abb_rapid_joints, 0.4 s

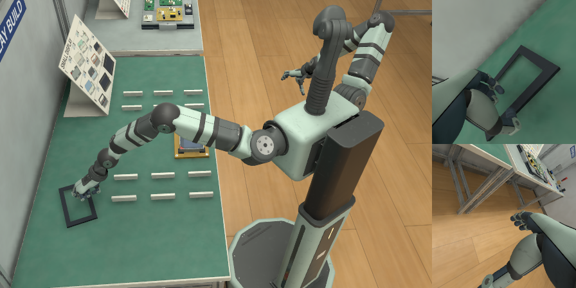R joints 162 44 -9 134 17 18 -36, 418 -323 885, -1 0 -100, 100 -2 -1, 81, tips 13 -28 93, 18 106 93, 3 107 94, -10 107 91. L joints 128 45 -21 76 23 -5 18, 416 678 825, 0 0 -100, -22 -98 0, 17, tips 13 -19 90, 14 -60 91, 5 -37 62, -8 -34 55. Torso joints 672. Base. Camera -524 852 2004, 54 -43 -72, -59 -81 4
T_ROB_R: MoveAbsJ [161.7,44.3,-8.7,134.2,17.3,18.1,-36.3], vmax, fine, tool0;
T_ROB_R: g_MoveTo 80.6;
T_ROB_R: Set_thumb [12.8,-27.6,93.0];
T_ROB_R: Set_index [17.8,106.1,93.1];
T_ROB_R: Set_middle [3.3,106.9,93.9];
T_ROB_R: Set_ring [-10.4,106.8,91.4];
T_ROB_L: MoveAbsJ [128.4,45.1,-21.0,76.3,23.2,-4.7,17.6], vmax, fine, tool0;
T_ROB_L: g_MoveTo 17.3;
T_ROB_L: Set_thumb [13.3,-18.5,90.3];
T_ROB_L: Set_index [14.0,-60.2,91.2];
T_ROB_L: Set_middle [5.3,-36.6,62.0];
T_ROB_L: Set_ring [-8.2,-33.8,55.4];
Set_torso [672.2];
Set_base [0.0,0.0,0.0];

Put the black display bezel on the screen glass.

T_ROB_R: Set_thumb [12.8,-27.8,92.8];
T_ROB_R: Set_index [17.3,106.6,92.7];
T_ROB_R: Set_middle [3.2,107.1,94.3];
T_ROB_R: Set_ring [-10.5,106.6,91.4];
T_ROB_L: MoveAbsJ [126.2,45.7,-19.8,75.5,22.8,-3.9,18.5], vmax, fine, tool0;
T_ROB_L: Set_thumb [13.4,-17.7,90.5];
T_ROB_L: Set_index [14.0,-60.2,91.6];
T_ROB_L: Set_middle [5.3,-36.7,61.8];
T_ROB_L: Set_ring [-8.4,-33.1,55.3];
Set_base [0.0,0.1,0.0];
